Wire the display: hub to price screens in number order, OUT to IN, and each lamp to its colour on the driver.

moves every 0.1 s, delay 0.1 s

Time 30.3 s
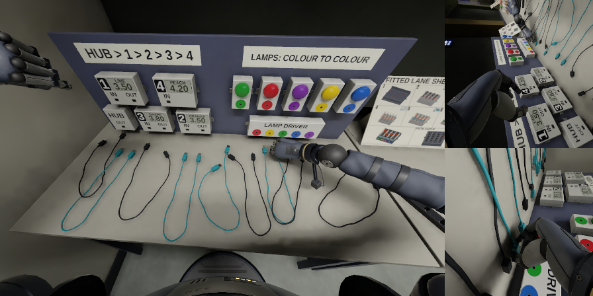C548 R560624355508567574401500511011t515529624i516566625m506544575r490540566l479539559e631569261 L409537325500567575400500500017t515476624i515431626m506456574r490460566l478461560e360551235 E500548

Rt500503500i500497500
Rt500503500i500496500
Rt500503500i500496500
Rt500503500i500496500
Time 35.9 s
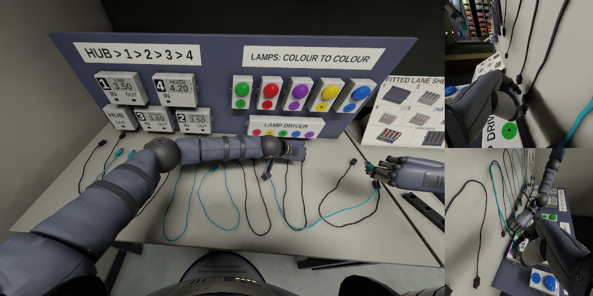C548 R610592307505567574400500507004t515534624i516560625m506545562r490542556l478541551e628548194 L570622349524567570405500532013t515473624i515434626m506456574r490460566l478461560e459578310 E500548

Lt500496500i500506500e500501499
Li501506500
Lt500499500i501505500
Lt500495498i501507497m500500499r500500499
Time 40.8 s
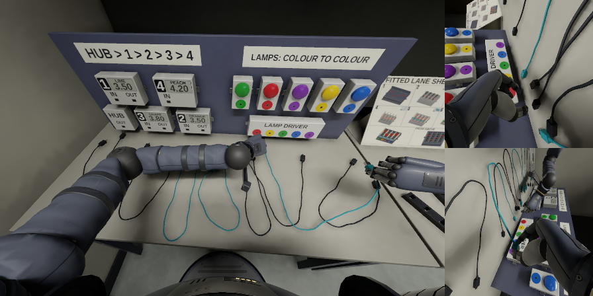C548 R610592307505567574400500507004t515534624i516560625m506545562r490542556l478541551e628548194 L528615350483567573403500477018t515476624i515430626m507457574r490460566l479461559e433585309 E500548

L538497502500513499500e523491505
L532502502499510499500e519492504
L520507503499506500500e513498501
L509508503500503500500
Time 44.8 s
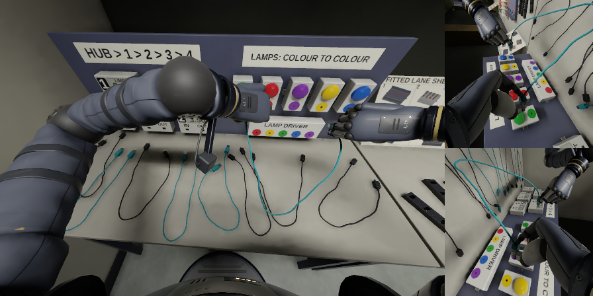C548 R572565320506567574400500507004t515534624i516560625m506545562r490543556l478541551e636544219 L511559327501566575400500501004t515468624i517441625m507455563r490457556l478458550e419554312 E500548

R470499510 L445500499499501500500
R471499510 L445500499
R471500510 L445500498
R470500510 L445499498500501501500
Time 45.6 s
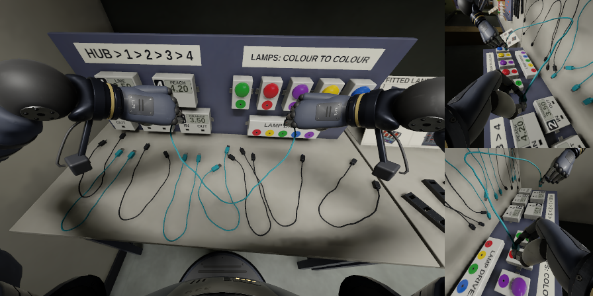C548 R546564329505567574400500507004t515534624i516560625m506545562r490543556l478541551e634558257 L464560326503567574400500504004t516467624i517441625m507455563r490457556l478458550e373561277 E500548

R471500510 L462530516500501500500
R471500511 L475539521
R471501511t502515495 L487544525500501501500
R471500511 L496547527
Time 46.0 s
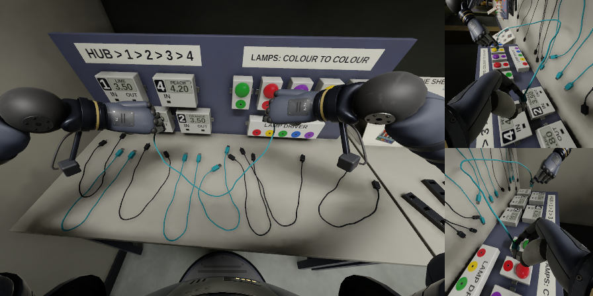C548 R534565333505567574400500507004t515534624i516560625m506545562r490543556l478541551e626563276 L450574333504567574400500505004t516467624i517441625m507455563r490457556l478458550e364562256 E500548

R471500510 L501547527500501500500
R472500509 L502547526500501500500
R474500508 L502547526500501500500
R477500507 L503547526
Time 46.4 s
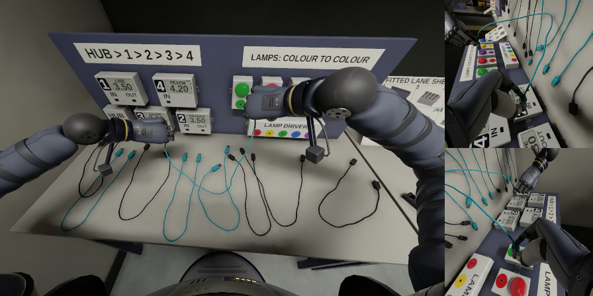C548 R521565338506567574400500507004t515534624i516560625m506545562r490543556l478541551e615564290 L450594345505567574400500507004t516467624i517441625m507455563r490457556l478458550e366570259 E500548

R481499507 L503547526e511520514
R486500505 L502545524
R490500503 L502541522
R495499501 L502534516
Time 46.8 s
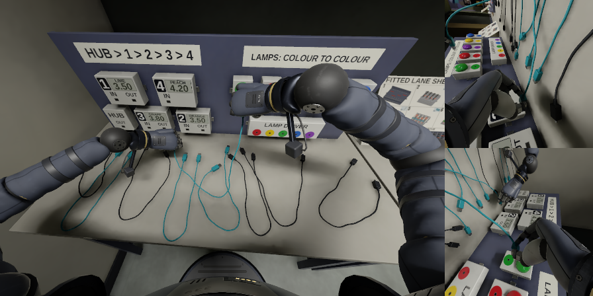C548 R514565340506567574400500507004t515534624i516560625m506545562r490543556l478541551e607564297 L451614356506567574400500508004t516468624i517441625m507455563r490457556l478458550e371579265 E500548

L501525511
R500500499 L500513506
hold
hold
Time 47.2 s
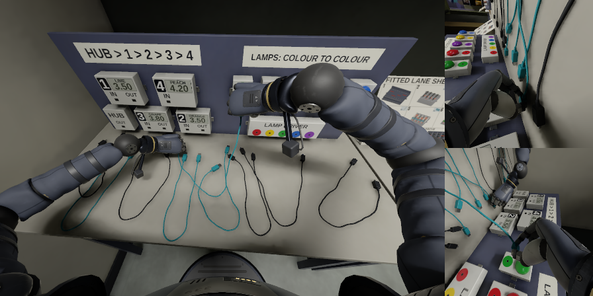C548 R513564341505567574400500507004t515534624i516560625m506545562r490543556l478541551e605564298 L452623360506567574400500508004t516467624i517441625m507455563r490457556l478458550e375584268 E500548

R500500500
L500500499500501500500t503488496i501511496
Lt501496499i500504499
L500500500t500501500i500499500
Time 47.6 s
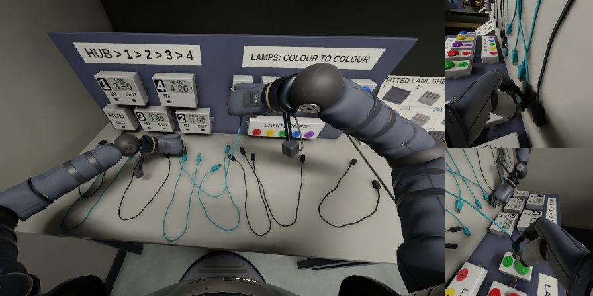C548 R513565341505567574400500507004t515534624i516560625m506545562r490543556l478541551e605564298 L452623360506567574400500508005t517468624i517441625m507455563r490457556l478458550e375584268 E500548

Lt499502500i500498500
Lt499503500i500497500
Lt499504500i500496500
Lt499506500i499493500m500501505r500502504l500502504
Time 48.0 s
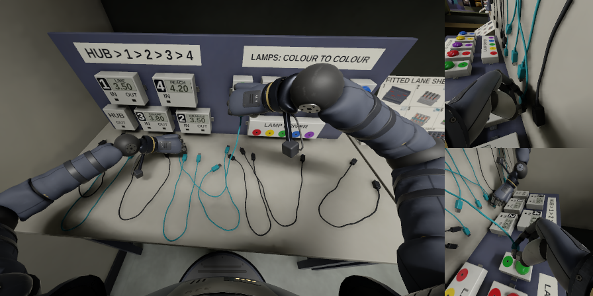C548 R513565341505567574400500507004t515534624i516560625m506545562r490543556l478541551e605564298 L452623360506567574400500508009t516471624i517438625m507455563r490457556l478458550e375584268 E500548

Li499494500m500502507l500501503
Lm500501508r500502507l501502505
Rt503515495 Li499498500m500500506r500500504l501501502
L500498500r500500504l500500502
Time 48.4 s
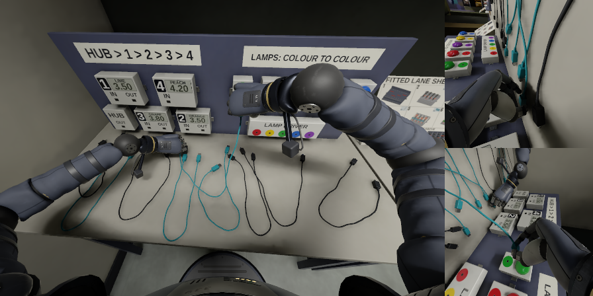C548 R513565341505567574400500507004t515534624i516560625m506545562r490543556l478541551e605564298 L452623360506567574400500508016t515476624i516431625m507457571r490459561l478460555e375584268 E500548

L500492498r500500502l500500502
L499484496m499500502r500500502
L499481493r500500502
L499483492l500500502
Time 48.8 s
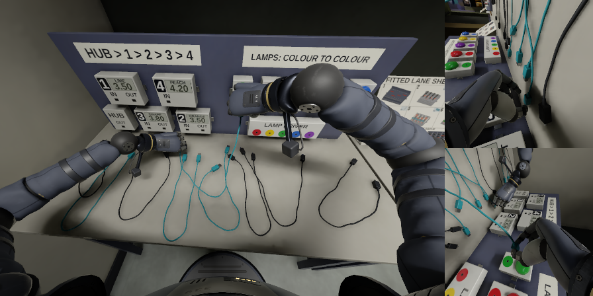C548 R513565341505567574400500507004t516534624i516560625m506545562r490543556l478541551e605564298 L451619359506567574400500508017t515476624i515430625m506457574r490459564l478460557e374583267 E500548

L500490495r500501501
L500496498
Ll501500501
hold
R499500499 L499499500
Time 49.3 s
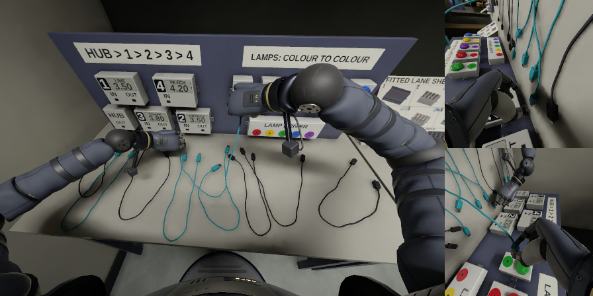C548 R513565341505567574400500507004t516534624i516560625m506545562r490543556l478541551e605564298 L451615357506567574400500508017t515476624i515430625m506457574r490460566l478460559e372581266 E500548

R492502498 L493494499
R482504497 L485487497
R469506496 L474479495
R460509494 L464474493500499500500
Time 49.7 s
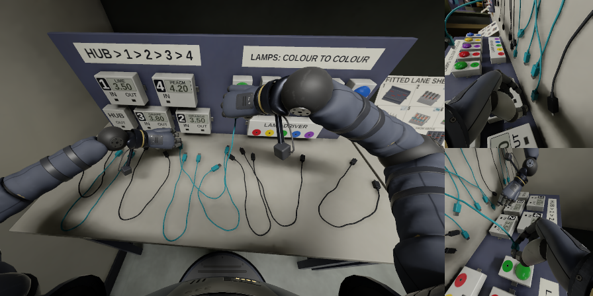C548 R507566340505567574400500507004t516534624i516560625m506545562r490543556l478541551e602564300 L447611356506567574400500508017t515476624i515430625m506457574r490460566l479460559e371579264 E500548

R454511492 L456474492
R451512492 L452476491
R451513493 L451478491
R452516495 L450480491
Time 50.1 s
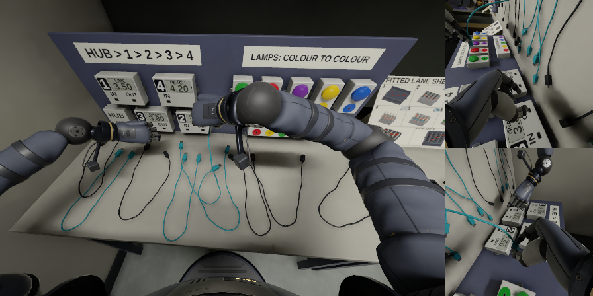C548 R487571337506567574400500507004t516534624i516560625m506545562r490543556l478541551e585566309 L428600353506567574400500507017t515476624i515430625m506457574r490460566l479460559e364569253 E500548

R456523499e461508508 L452481491
R462531505t501515495e468514503 L456481491500499500500
R472537512e480519499 L467484493
R482542518e491523496 L478488496
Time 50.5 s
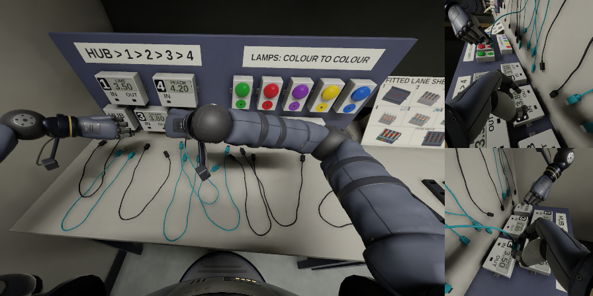C548 R469582338506567574400501507004t516534624i516560625m506545562r490543556l478541551e567570313 L408592349505566575400500507017t515476624i515430625m506457574r490460566l479460559e361558242 E500548

R493545522e500525493 L489494499
R500546525e506523492
R503545526
R503545525
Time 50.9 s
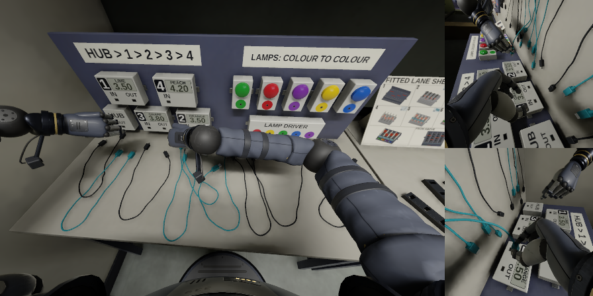C548 R466601347506567574400501507004t516534624i516560625m506545562r490543556l478541551e565579311 L403590348505567574400500507017t515476624i515430625m506457574r490460566l479460559e361556240 E500548

R503543523
R502539520
R502531515
R501522510
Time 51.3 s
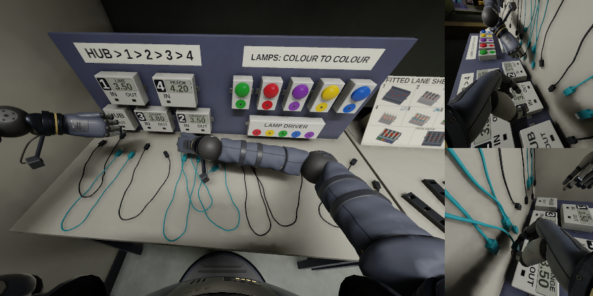C548 R467619357506567574400500507004t516534624i516560625m506545562r490543556l478541551e567588307 L403590348505567574400500507017t515476624i515430625m506457574r490460566l479460559e361556240 E500548

R501511505
hold
R500499500500501500500
hold
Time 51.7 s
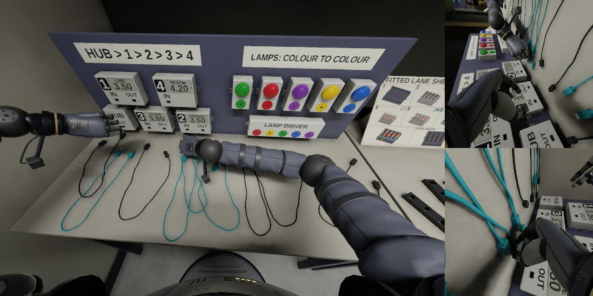C548 R467623359506567574400500507004t516534624i516560625m506545562r490543556l478541551e566590306 L403590348505567574400500507017t515476624i515430625m506457574r490460566l479460559e361556240 E500548

hold
Rt501511497i502488496
Rt500504499i500496499
Rt500499500i500501500
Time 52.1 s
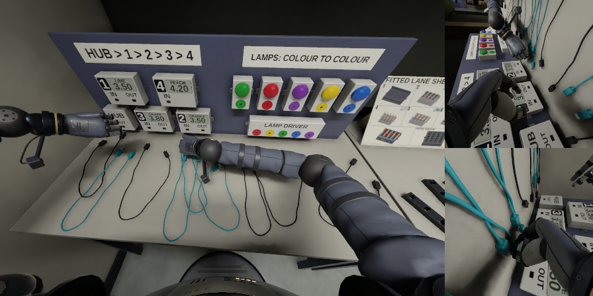C548 R467623359506567574400500508004t516533624i517560625m506545562r490543556l478541551e566590306 L403590348505567574400500507017t515476624i515430625m506457574r490460566l479460559e361556240 E500548

Rt500498500i499502500
Rt500497500i500503500
Rt500496500i500504500
Rt500494500i500506500m500499505r500498503l500500503
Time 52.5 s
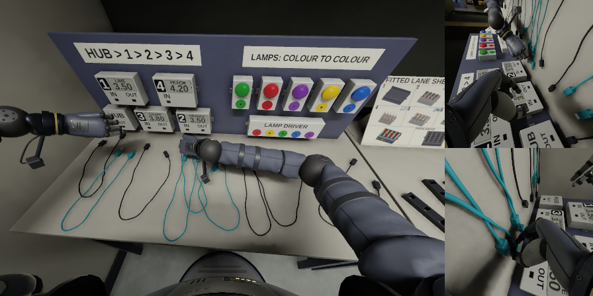C548 R467623359506567574400500508009t516530624i516563625m506545562r490543556l478541551e566590306 L403590348505567574400500507017t515476624i515430625m506457574r490460566l479460559e361556240 E500548

Ri499505500m500499506r500497504l500499503
Rt499496500i499504500m500500506r500498506l501498506
Rm500500506
R501499499m500499505l500500503
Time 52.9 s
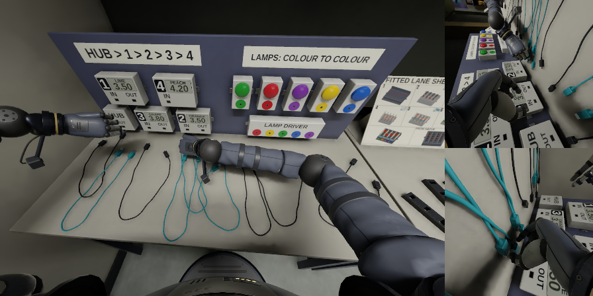C548 R467623359506567574400500508017t515525624i515569625m506544569r490540561l478540556e566590306 L403590348505567574400500507017t515476624i515430625m506457574r490460566l479460559e361556240 E500548

R500492498m500499504r500500502l500500502
R500484497m500500502r500500502
R500481494r500500502
R500483492m500500501r500500502l501500501e502491504
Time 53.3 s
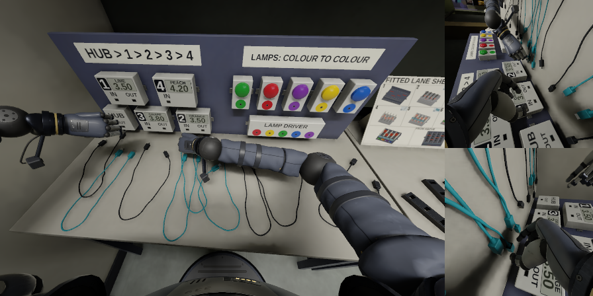C548 R467619358506567574400500508018t515524624i515570625m507543573r490540564l478539559e566589307 L403590348505567574400500507017t515476624i515430625m506457574r490460566l479460559e361556240 E500548

R500490494e501493503
hold
R500500500
hold
R501499500
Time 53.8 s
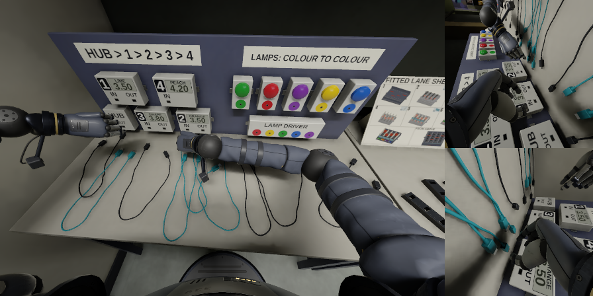C548 R467615356506567574400500508017t515524624i515570625m507543574r490540566l479539559e567586308 L403590348505567574400500507017t515476624i515430625m506457574r490460566l479460559e361556240 E500548

R509498499
R519496497
R532494495500501500500
R541493494500502500500
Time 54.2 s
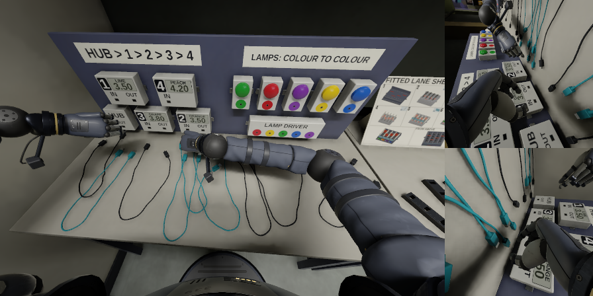C548 R472614355506567574400500508017t515524624i515570625m507543574r490540566l479539559e571586307 L403590348505567574400500507017t515476624i515430625m506457574r490460566l479460559e361556240 E500548

R547493493500503500500
R549493493500504500500
R550494493500505500500e543492483
R551496492500505500500
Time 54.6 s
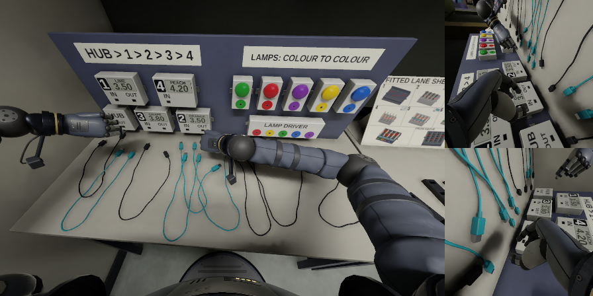C548 R493611352510566574401500513017t515524624i515570625m507543574r490540566l479539559e588585302 L403590348505567574400500507017t515476624i515430625m506457574r490460566l479460559e361556240 E500548

R551497492500505500500
R551498492499505500500
R550499493499505500500
R550500493500505499500
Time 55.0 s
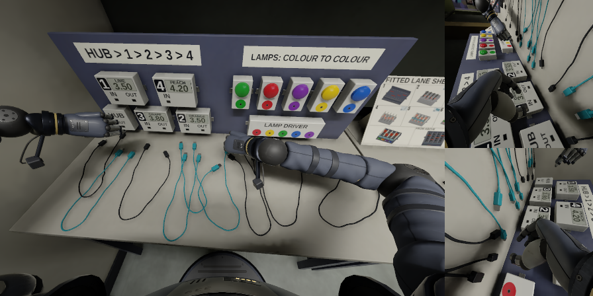C548 R515609349515567573402499520017t515524624i515570625m507543574r490540566l479539559e607581292 L403590348505567574400500507017t515476624i515430625m506457574r490460566l479460559e361556240 E500548

R551500493500505499500
R551500493500505500500
R551501492500505500500
R551500492500505500500
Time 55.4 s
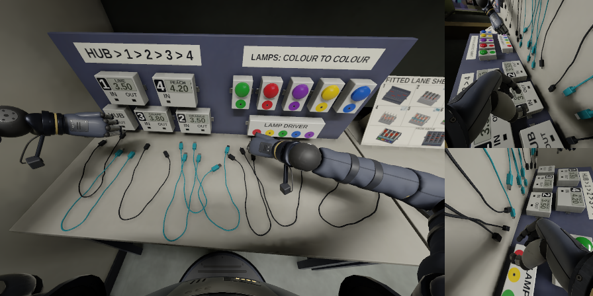C548 R537610345520567572404500527017t515524624i515570625m507543574r490540566l479539559e622576276 L403590348505567574400500507017t515476624i515430625m506457574r490460566l479460559e361556240 E500548

R551500493500505500500
R550501493500505500500
R550501493500505500500
R550502493500505500500
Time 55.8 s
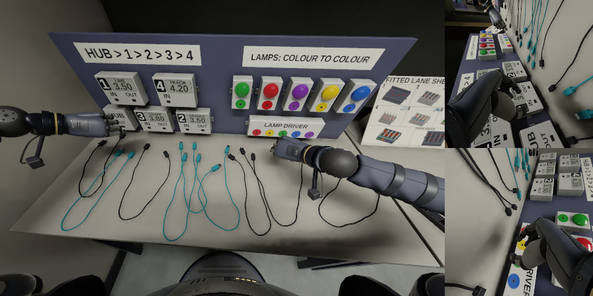C548 R559610342525567570406500534017t515524624i515570625m507543574r490540566l479539559e633567257 L403590348505567574400500507017t515476624i515430625m506457574r490460566l479460559e361556240 E500548

R549504494
R544507495499502499500
R530511498
R516514501500500500500 L500500500
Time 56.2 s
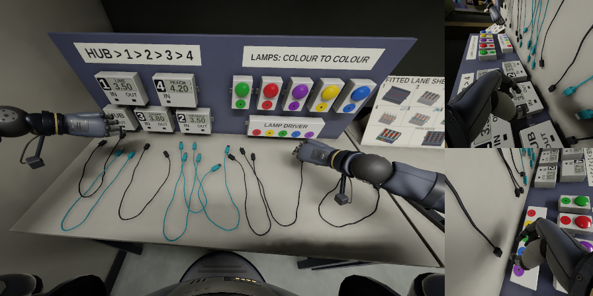C548 R579612340529567569408500538017t515524624i515570625m507543574r490540566l479539559e638557241 L403590348505567574400500507017t515476624i515430625m506457574r490460566l479460559e361556240 E500548

R507511502
hold
hold
hold
hold
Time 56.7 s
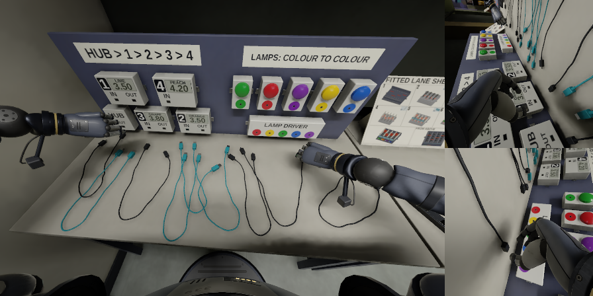C548 R582616340528566569407500538017t515524624i515570625m507543574r490540566l479539559e638557240 L403590348505567574400500507017t515476624i515430625m506457574r490460566l479460559e361556240 E500548

R501504503
R502508505
R502512505
R502514505t500503500i500496500
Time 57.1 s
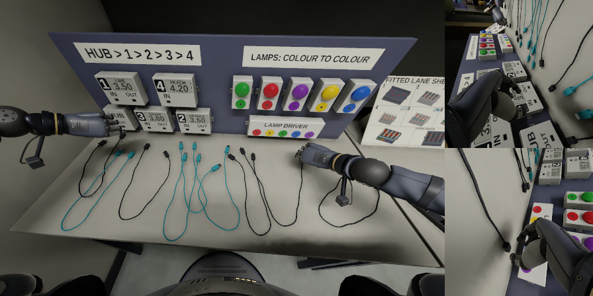C548 R582618341528567569407500538017t515524624i515570625m507543574r490540566l479539559e638558241 L403590348505567574400500507017t515476624i515430625m506457574r490460566l479460559e361556240 E500548

R502513504t500504500i500495500
R501511502
R500507500t500503500i500495500
Rt500503500i500495500
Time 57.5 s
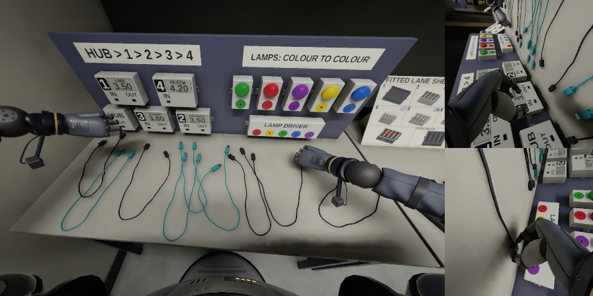C548 R583623343528567569407500538012t515528624i515565625m507543574r490540566l479539559e637560243 L403590348505567574400500507017t515476624i515430625m506457574r490460566l479460559e361556240 E500548

Rt500503500i500495500
Rt500503500i501495500
Rt500503500i501495500
Rt500501500i500498500
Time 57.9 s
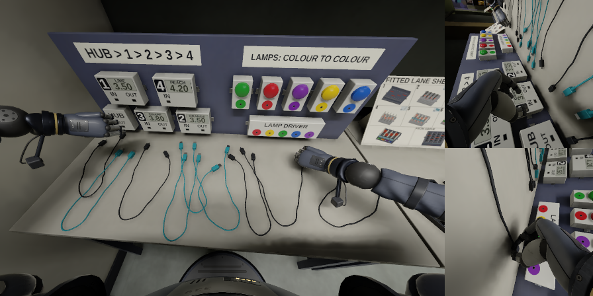C548 R583623343528567569407500538006t515530624i516560626m507543574r490540566l479539559e637560243 L403590348505567574400500507017t515476624i515430625m506457574r490460566l479460559e361556240 E500548

R500499500499499500500t501505499i501494498m500500499
R501492501500498500500t501512496i502488495m500500497r500500497l500500497
R503485501500496500500t502517494i503484493
R506484503500494500500i502485494m500500497r500500497l501500497
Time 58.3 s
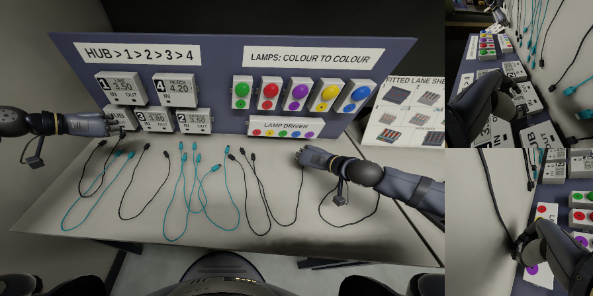C548 R583621343527567570407500536004t515531624i516558625m507543572r490540564l479539558e637560243 L403590348505567574400500507017t515476624i515430625m506457574r490460566l479460559e361556240 E500548

R509487506500493500500t501516495i502484494m500500497r500500497l501501498
R511489508500493500500m500500497l501501498
R511489508500493500500m500500497r500500497l500500498 L500500500
R511489509500492500500m500500497r500501497l500500498
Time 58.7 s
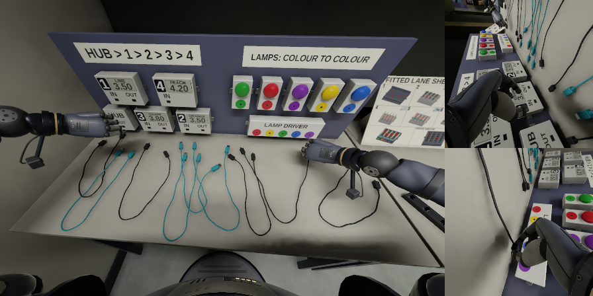C548 R587616346520567572404500526004t515532624i516558625m507543569r490540561l479540555e638557241 L403590348505567574400500507017t515476624i515430625m506457574r490460566l479460559e361556240 E500548

R512491513500491500500
R513493516500490500500m500500497r500501497l500501498
R513494517500490501500
R509496518500492501500
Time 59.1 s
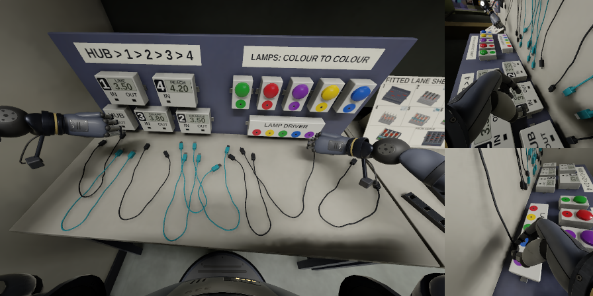C548 R592612352510567574401500513004t515532624i516558625m507544565r490541558l478541553e637557243 L403590348505567574400500507017t515476624i515430625m506457574r490460566l479460559e361556240 E500548

R505498517500495500500t502516495m500501498r500501499l500501499
R501499510
hold
R500499500
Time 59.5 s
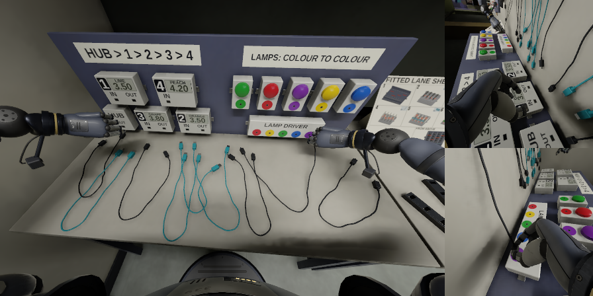C548 R594611357505567574400500507004t515532624i516558625m507545563r490542556l478542551e636560248 L403590348505567574400500507017t515476624i515430625m506457574r490460566l479460559e361556240 E500548

hold
hold
R500500502500499500500
R500500504
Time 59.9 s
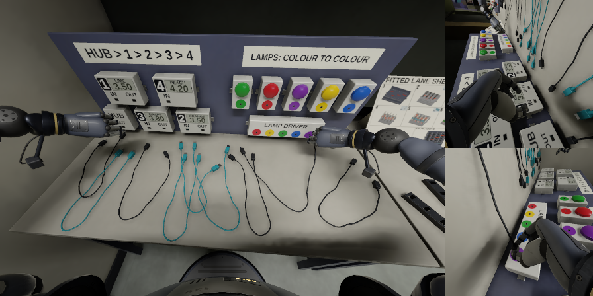C548 R594611357505567574400500507004t515532624i516558625m507545563r490542556l478542551e636560248 L403590348505567574400500507017t515476624i515430625m506457574r490460566l479460559e361556240 E500548

R500500505
R500499506
R500499506
R501500505
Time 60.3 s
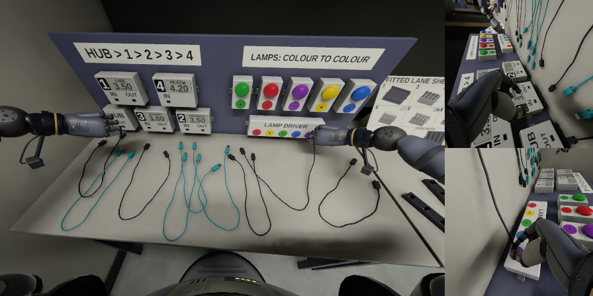C548 R594611360504567574400500506004t515532624i516558625m507545563r490542556l478542551e636561250 L403590348505567574400500507017t515476624i515430625m506457574r490460566l479460559e361556240 E500548

R502500505
R502500505
R502501505
R502501504501500500500
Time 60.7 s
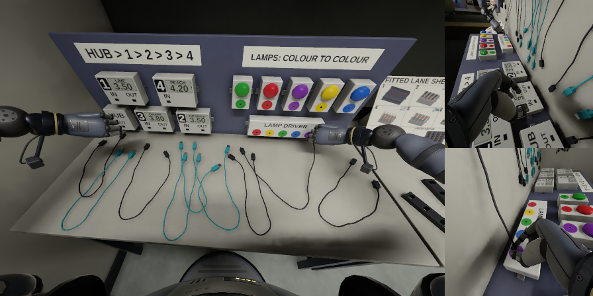C548 R594611361504567574400500506004t516532624i516558625m507545563r490542556l478542551e636562252 L403590348505567574400500507017t515476624i515430625m506457574r490460566l479460559e361556240 E500548

hold
R501500504
Rt501521493i504480492r499501500
R502500506t502532486i506470484
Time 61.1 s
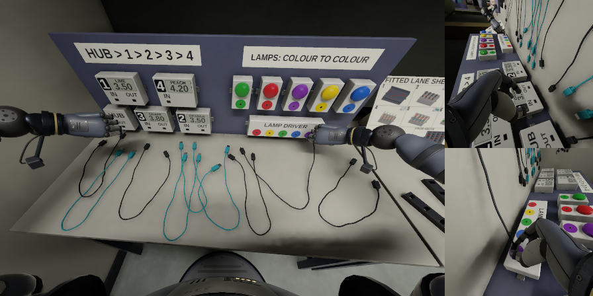C548 R594611361504567574400500506004t516532624i516558625m507545563r490542556l478542551e636562252 L403590348505567574400500507017t515476624i515430625m506457574r490460566l479460559e361556240 E500548

R503501508t503534484i506467482
R502501509t503534483i503466480
R502500510
R504500511i507466481
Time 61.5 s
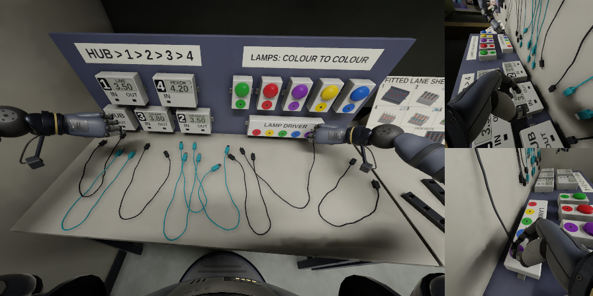C548 R594611362504567574400500505003t516534623i516558625m507545563r489543556l478542551e635562253 L403590348505566575400500507017t515476624i515430625m506457574r490460566l479460559e361556241 E500548

R505500513
R505501514
R506501515
hold
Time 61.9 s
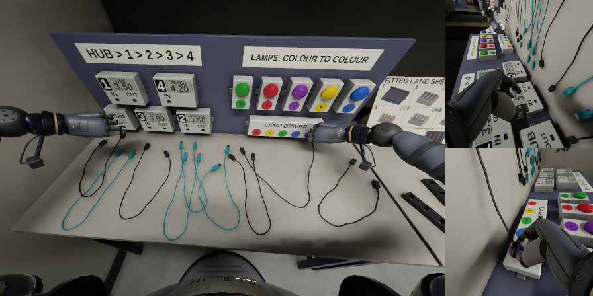C548 R595611364503568574400499505002t517534623i516558625m507545563r489543556l478542551e635563255 L403590348505566575400500507017t515476624i515430625m506457574r490460566l479460559e361556241 E500548

hold
hold
R504501507
R502500503
R501500500
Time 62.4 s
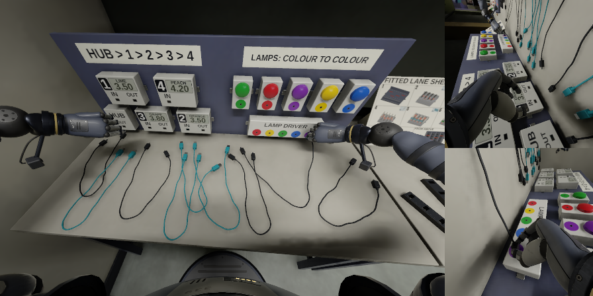C548 R595611364503568574400500505002t517534623i516559625m507545563r489543556l478542551e635563255 L403590348505566575400500507017t515476624i515430625m506457574r490460566l479460559e361556241 E500548

R500500497
hold
R500499498
hold
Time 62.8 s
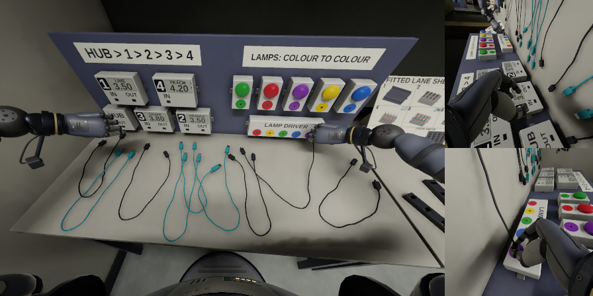C548 R594611362504567574400500506002t515534623i516559625m507545563r489543556l478542551e635562252 L403590348505567574400500507017t515476624i515430625m506457574r490460566l479460559e361556240 E500548

hold
R500499499
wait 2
Rt505533484
Rt503521492i504477490
Rt501504499i501496499
Rt500499500i499501500
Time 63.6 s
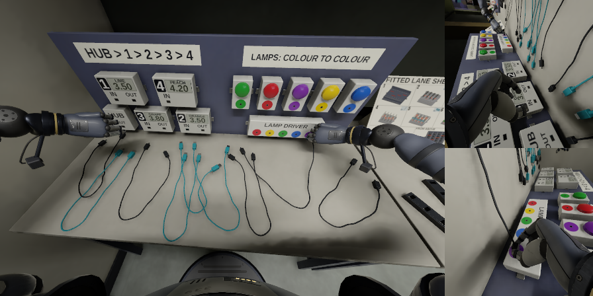C548 R594611362504567574400500506003t515534623i516559625m507545563r489543556l478542551e635562252 L403590348505567574400500507017t515476624i515430625m506457574r490460566l479460559e361556240 E500548

Rt499498500i498502500
Rt500497499i499503499
R500500500t500496500i499504499m500500502r500499501l500499501
Ri499504499m500498504r500498504l500500503
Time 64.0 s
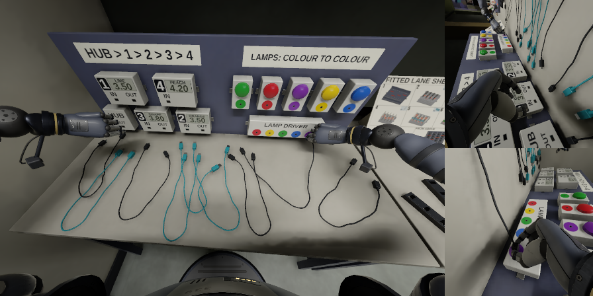C548 R594611362504567574400500506007t515531623i516562626m507545563r489543556l478542551e635562252 L403590348505567574400500507017t515476624i515430625m506457574r490460566l479460559e361556240 E500548

Rt500498501m500499507l500499504
R499497498t500495501i500505500m499500505r501498504
R498491492m499500503r500499505l501498504
R494485486500499500500m500500502 L499500499
